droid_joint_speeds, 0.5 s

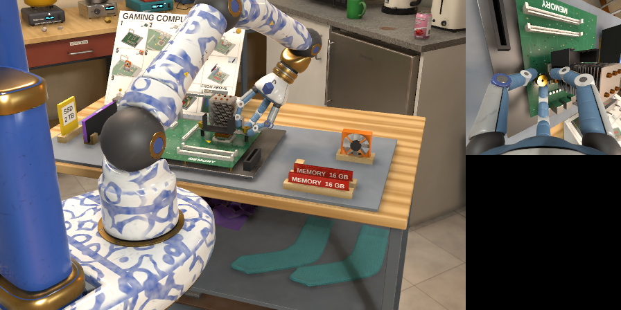R joints -14 53 -16 68 32 94 -91, 513 132 73, -52 33 -79, 19 94 27, 25, tips 0 -20 147, 18 11 146, -18 10 147. Torso joints 567. Base. Camera -520 -761 638, 67 61 -43, 67 -74 -2

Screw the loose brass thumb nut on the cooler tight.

[0.00, 0.00, 0.00, 0.00, 0.00, 0.00, 0.00, 0.88, 0.000, -0.002, 0.000, -0.011, -0.007, 0.000, -0.001, 0.001, -0.001, 0.000, 0.000, 0.000, 0.000]
